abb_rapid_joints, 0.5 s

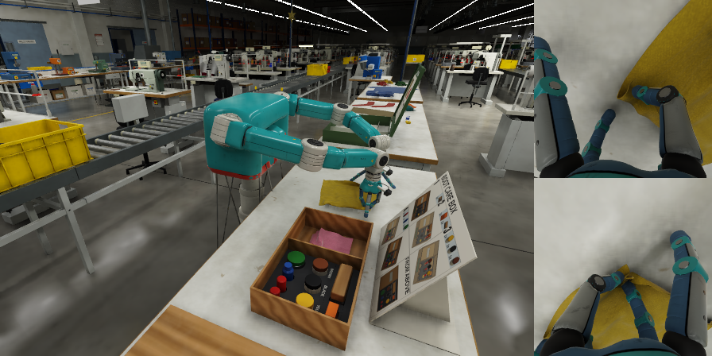R joints 81 11 -76 46 83 -80 -130, 554 -32 15, 0 0 -100, -100 0 0, 0, tips 0 -7 124, 76 0 122, 0 6 125, -75 0 122. L joints 78 33 -81 66 -93 77 -42, 556 163 15, 0 1 -100, 0 -100 -1, 34, tips 0 24 123, 95 0 109, 0 -24 123, -95 0 109. Torso joints 434. Base. Camera 555 -1097 616, -35 83 -43, 92 39 -1
T_ROB_R: MoveAbsJ [81.1,11.1,-76.0,45.8,83.3,-79.9,-130.3], vmax, fine, tool0;
T_ROB_R: g_MoveTo 0.0;
T_ROB_R: Set_thumb [0.0,-7.4,124.4];
T_ROB_R: Set_index [75.6,0.0,121.7];
T_ROB_R: Set_middle [0.0,6.0,124.8];
T_ROB_R: Set_ring [-75.3,0.0,122.1];
T_ROB_L: MoveAbsJ [78.1,33.1,-81.2,66.1,-93.1,76.6,-41.5], vmax, fine, tool0;
T_ROB_L: g_MoveTo 34.4;
T_ROB_L: Set_thumb [0.0,24.2,123.0];
T_ROB_L: Set_index [95.3,0.0,109.4];
T_ROB_L: Set_middle [0.0,-23.6,123.1];
T_ROB_L: Set_ring [-95.3,0.0,109.1];
Set_torso [434.1];
Set_base [0.0,0.0,0.0];

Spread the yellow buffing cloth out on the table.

T_ROB_R: MoveAbsJ [81.0,11.0,-76.1,45.6,83.3,-79.8,-130.4], vmax, fine, tool0;
T_ROB_R: Set_thumb [0.0,7.7,115.7];
T_ROB_R: Set_index [75.3,0.0,121.9];
T_ROB_R: Set_middle [0.0,-14.6,111.8];
T_ROB_R: Set_ring [-75.7,0.0,121.8];
T_ROB_L: MoveAbsJ [77.8,34.3,-81.2,66.8,-93.1,76.5,-41.9], vmax, fine, tool0;
T_ROB_L: g_MoveTo 33.8;
T_ROB_L: Set_thumb [0.0,24.3,122.9];
T_ROB_L: Set_index [96.6,0.0,108.2];
T_ROB_L: Set_middle [0.0,-23.6,123.2];
T_ROB_L: Set_ring [-96.0,0.0,108.4];
Set_base [-0.1,0.0,0.0];
